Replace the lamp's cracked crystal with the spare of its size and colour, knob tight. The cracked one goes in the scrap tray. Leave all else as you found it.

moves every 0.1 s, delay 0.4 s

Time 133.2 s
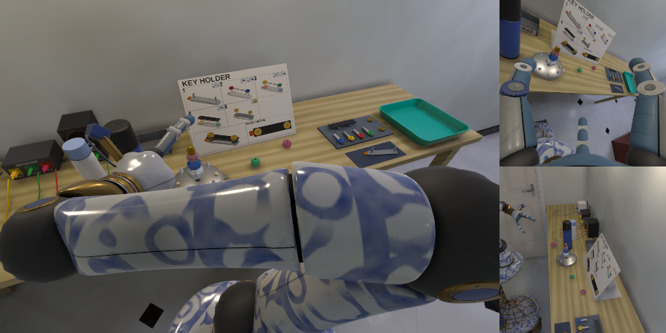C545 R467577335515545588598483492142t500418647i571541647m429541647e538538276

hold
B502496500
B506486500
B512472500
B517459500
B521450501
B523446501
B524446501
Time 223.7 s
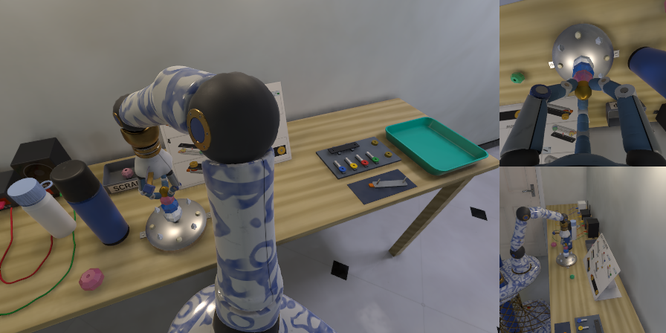C545 R443628358500600500420500560021t500483647i517509646m484510646e497534305

R500500501500555501500
R500500501500555501500
R501500500500555500500
R501500500500555500500
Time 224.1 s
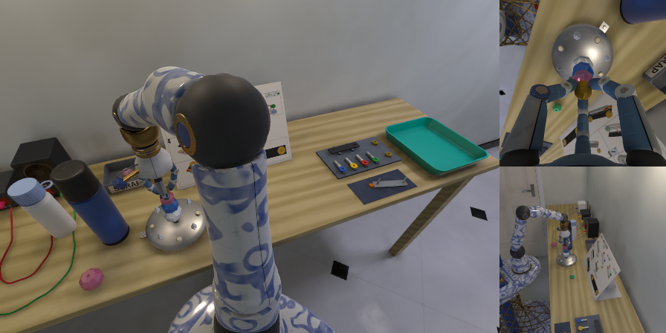C545 R443628358500600500479500598021t500483647i517509646m484510646e494534303

R501500500500555500500e500500500
R501500500500555501500
R501500500500555501500
R500500500500555500500
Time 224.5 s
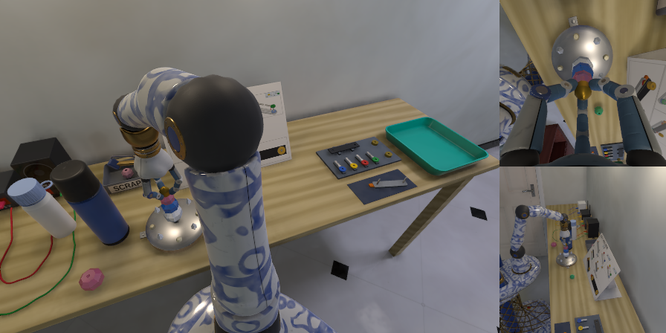C545 R443628358500600500564500577021t500483647i516510646m483509646e493533302

R500500500500555500500
R500500500500554500500i490494495m511493494
R500500500500550501500
R500500500500537501500
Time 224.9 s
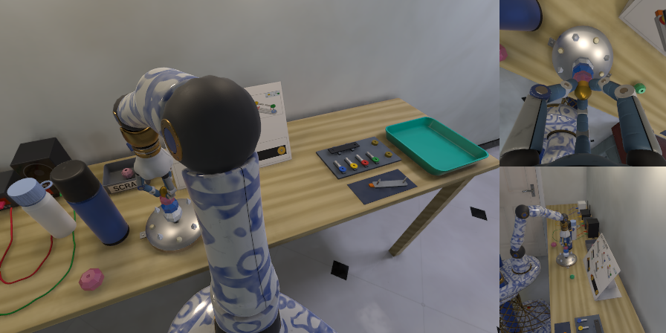C545 R443628358500600500599500516021t500483647i516510646m483509646e492533302

R500500499500523500500
R500500499500512499500
R500500499500506500500t500508497i490496496e494500496
R500500500500504500500t500509496i489495495m511492494
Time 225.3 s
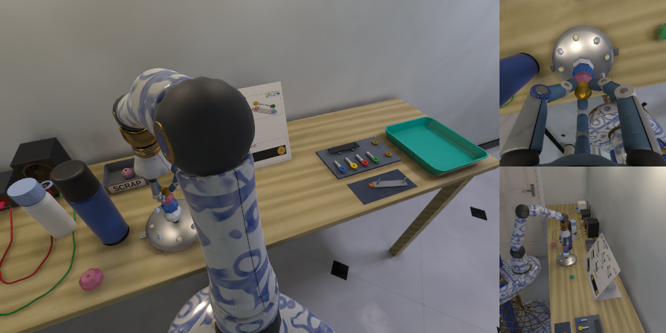C545 R443628358500600500580500440021t500483647i516510646m483510646e491533301

R500499499500503500500t500508497i491496496m510493495e493500495
R500500500500503500500t500509496i490495495m510492494e492500495
R500500499500503500500t500507498i493497497m508494496e493500495
Rt500507497i492497496
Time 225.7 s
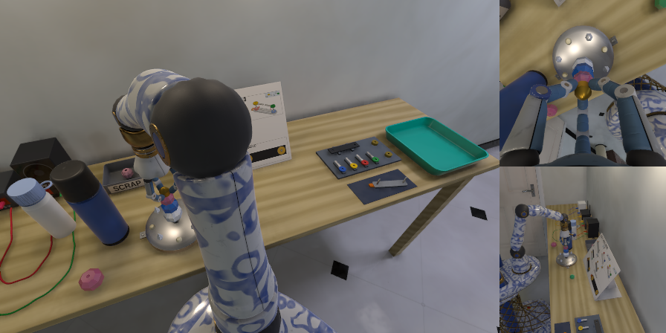C545 R443628358500600500572500431021t500483647i516510646m484509646e489533299

Rt500508497i491496496m509493495
Rt500510496i489496495m510492494
Ri489495495m511492494
Rt500507497i492496496m508494496
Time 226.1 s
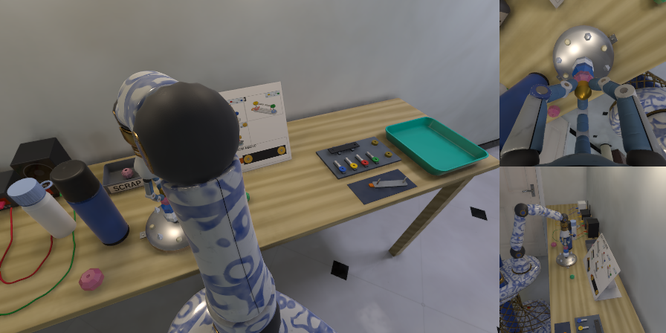C545 R443628358500600500569500428021t500482647i517510646m484509646e487533297

R500500500500499500500t500502499i497499499m503498499
R500500500500498500500t500499500i501500500m499500500
R500500500500494500500t500499500i501501500m499501500
R499500500500487500500t500498500i502501500m498501500
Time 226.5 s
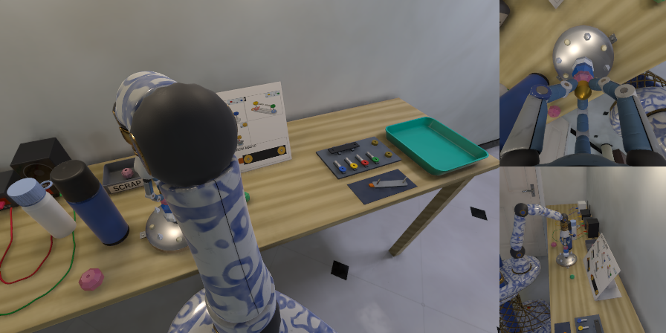C545 R443628358500600500569500428021t500482647i516510646m484509646e487533297

R499500500500470500500t500498500i502501500m498501500
R500500500500454499500t500493500i504502500m496503500
R501499500500446499500t500495499m498502500
R500499500500444500500t500497499i502501500
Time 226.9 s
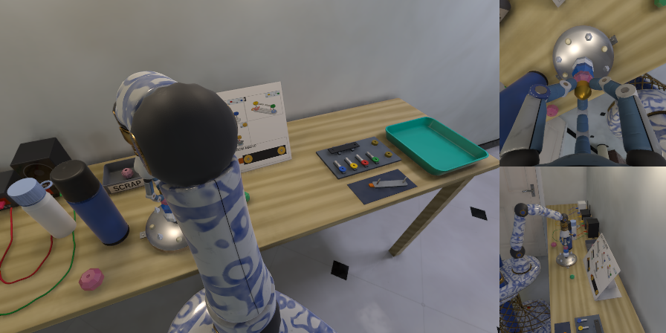C545 R443628358500600500576500435025t500480648i518511647m482510647e487533298

R500500500500444500500
R500500500500444499500
R500500500500444499500
R500500500500444500500
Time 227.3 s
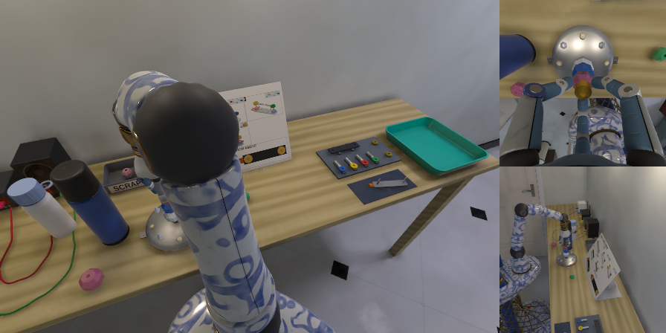C545 R443628358500600500599500514033t500475647i521512647m479512647e488533298

R501500500500445500500
R500499500500444500500
R500500500500444499500
R500500500500444499500
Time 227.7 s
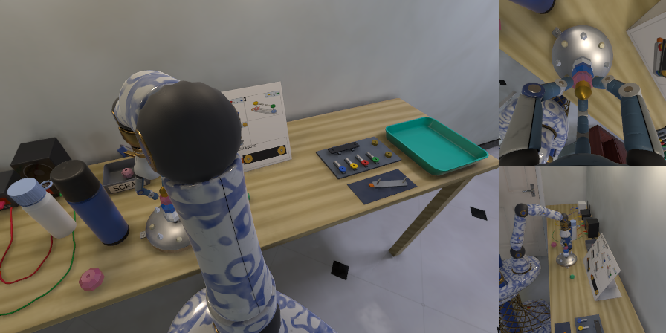C545 R443628358500600500565500576033t500475647i522512647m479512647e488533299

R500500500500444500500
R500500500500444500500
R500500500500444499500
R500500500500444499500
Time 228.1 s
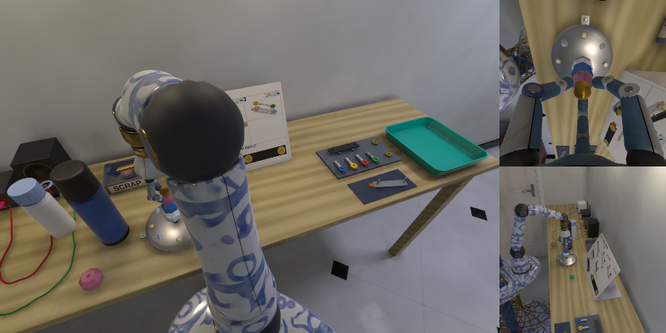C545 R443628358500600500489500599033t500475647i522512647m479512647e489533299

R500500500500444500500
R500500500500443500500
R500499500501444499500
R500499500501444499500
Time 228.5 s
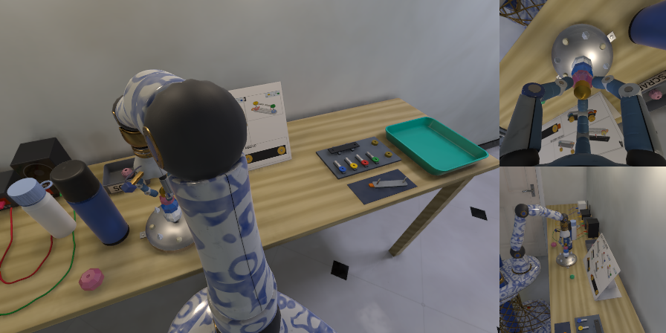C545 R443628358500600500414500550033t500475647i522512647m479512647e489533300

R500500500500444499500e505500504
R500500500500444499500
R500500501500444500500
R500500500500444500500
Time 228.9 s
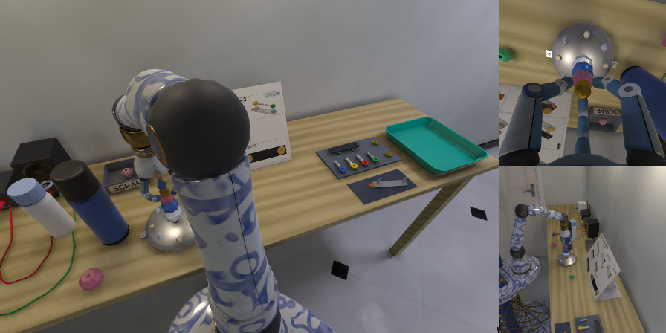C545 R443628358500600500402500481033t500475647i522512647m479512647e490533300

R500500500500444499500
R500500500500445499500
R500499500500444500500
R501499500500446500500
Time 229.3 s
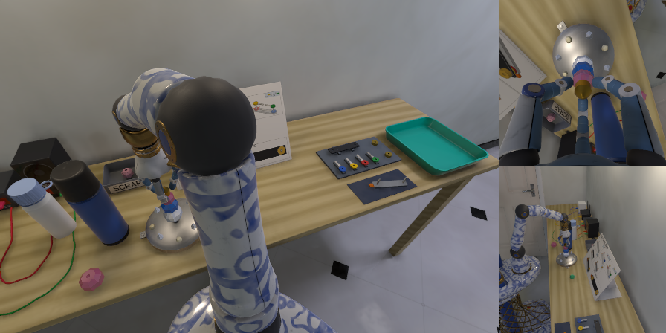C545 R443628358500600500457500410033t500475647i522512647m479512647e492533301

R501500500501453500500
R500500500500462500500
R500500500500477499500e505501505
R500500500500489499500
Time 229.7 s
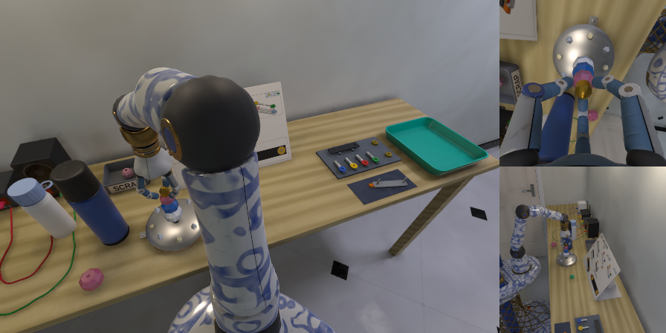C545 R443628358500600500535500406033t500475647i522512647m479512647e493533302

R500500500500494500500e509502507
R499500499500494500500e512502510
R501500500500494500500e513503511
R500500500500493500500e513503511
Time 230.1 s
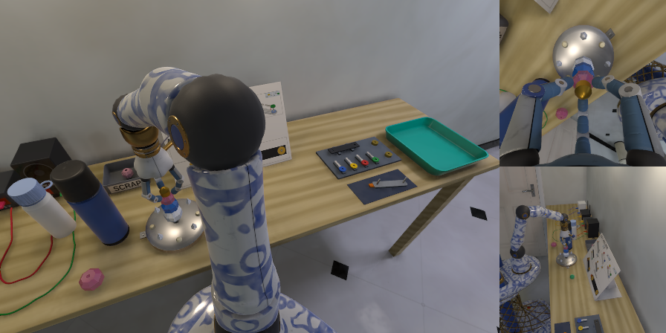C545 R443628358501600500562499421033t500475647i522512647m479512647e494534304

R500500500500492500500e514505513
R500500501500491500500e515506515
R500500501500489500500e518508518
R500500500500488500500e520510521
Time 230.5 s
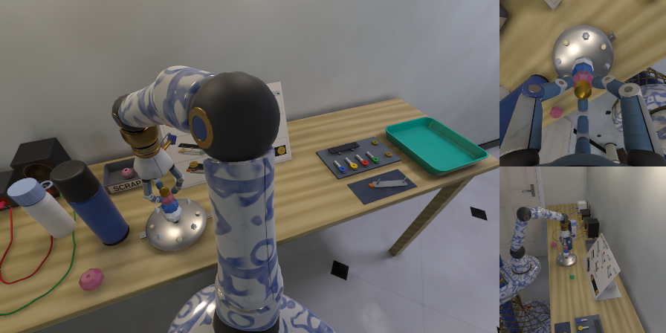C545 R443628358501600500569500428033t500475647i522512647m479512647e499535308

R500500500500486500500e522514525
R500500500499485500500e524519529
R500500500499484500500e524523532
R501500500500485500500e522525531
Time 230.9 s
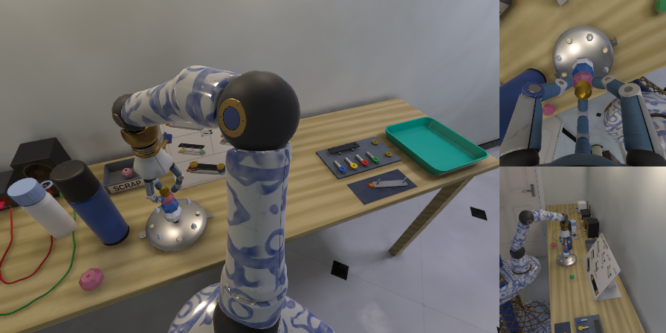C545 R443628358500600500579500438033t500475647i522512647m479512647e506538316

R500500500500491500500
hold
hold
hold
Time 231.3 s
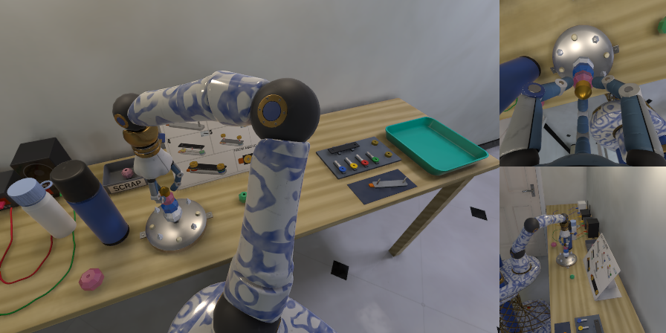C545 R443628358500600500591500458033t500475647i522512647m479512647e516547328

R501500501500502500500t500503500i498499500m502498500e503503504
R500500500500505500500t500505500i496498500m504497500e504505506
R500500500500509500500t500505500m504497500e504505505
R500500500500513500500t500505500i496498500m505497500
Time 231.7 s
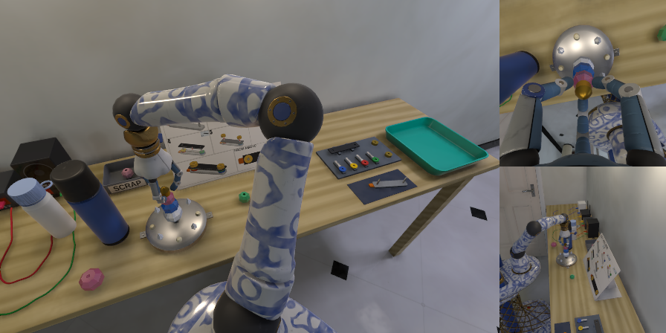C545 R443628358500600500592500460033t500475647i521512647m479512647e517549330

R500500500500523500500t500505500i496497500m501500500
R500500500500534500500t500500499i496497500
R500500500500544501500t500502499i499499499m502498499
R500500500500551501500t500505498i495498497m507495497
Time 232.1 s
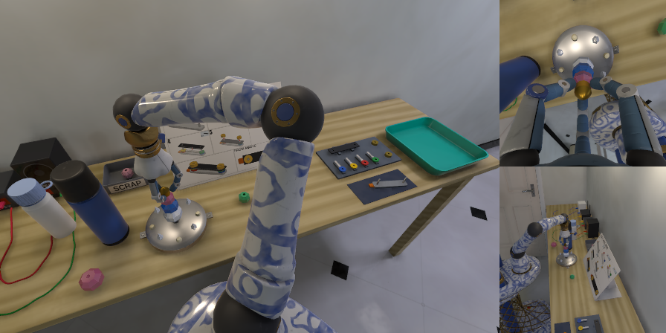C545 R443628358500600500586500449024t500480647i518510647m482510647e518550331

R500500500500554500500t500508497i490496495m511493495e481481475
R499500500500554500500t500509496i488495494m513492493
R500499500500554501500m512492494
R500499500500554501500
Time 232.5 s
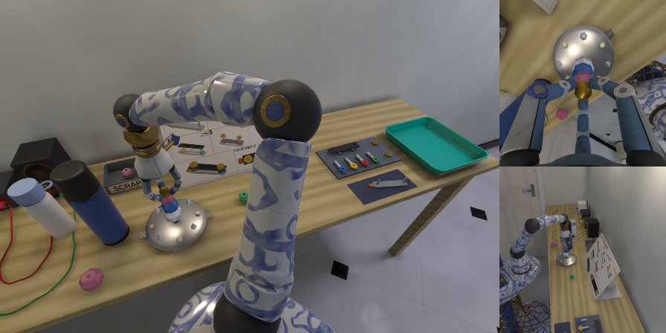C545 R443628358500600500541500409022t500481646i517509647m483510647e513544324

R500499500500554500500i487496495
R500499500500554500500t500508497m511491494
R500500500500554501500
R500500501500554501500
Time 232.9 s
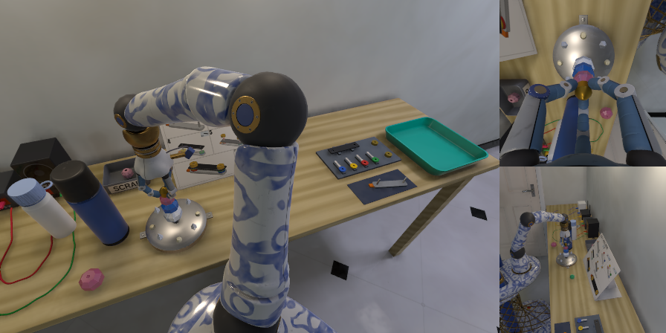C545 R443629358500600500463500407020t500482646i517508646m485510647e506538315

R500499501500554500500
R500499501500554500500i487497494m510491494e494499495
R500500501500554501500
R500500501500555501500
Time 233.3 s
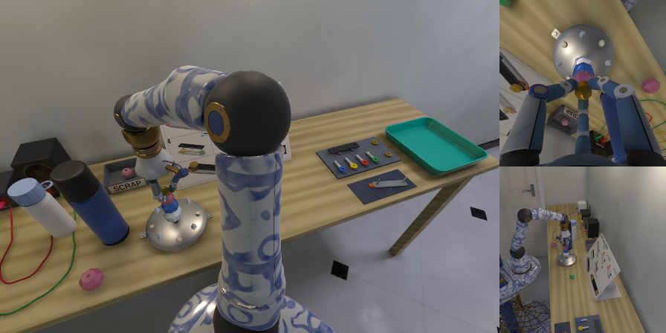C545 R443629358500600500408500462020t500482646i517508646m484510647e500535309

R500500501500555500500
R500500501500554500500
R500499501500554501500
R501499501500554501500i487498494
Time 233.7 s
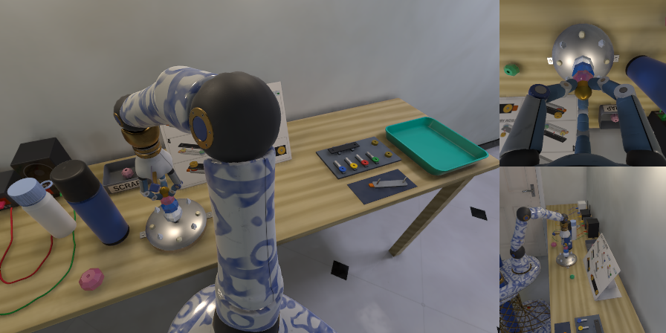C545 R443628358500600500413500549020t500482646i516508646m484509647e497534306

R501500501500554501500
R501500501500554500500
R501500501500555500500
R501500501500554500500e499500499
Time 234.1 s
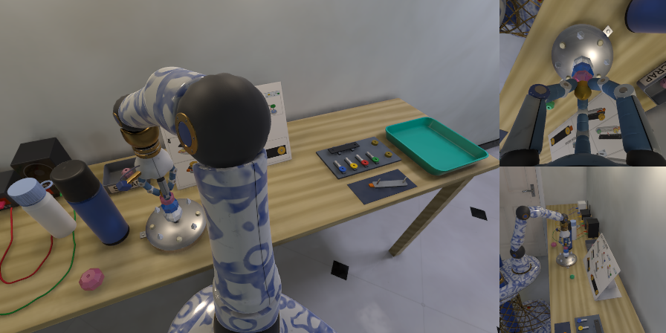C545 R443628358500600500474500597020t500482647i516508646m484509647e495534304

R501499500500554500500
R501500500500554501500
R501500500500555501500
R501499500500554500500
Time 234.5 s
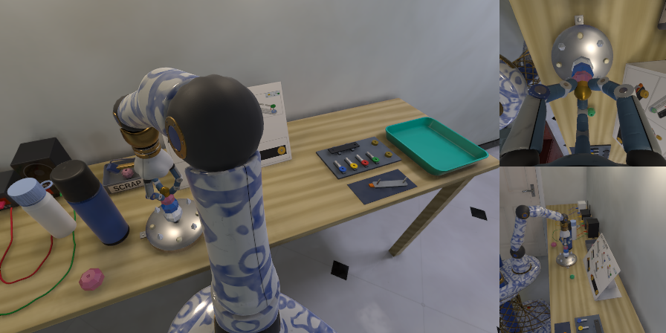C545 R443629358500600500543500590020t500482647i516509646m483509647e493533303

R501499500500554500500
R501500500500554500500
R500500500500555500500
R500499499500552500500i488498495m512493494
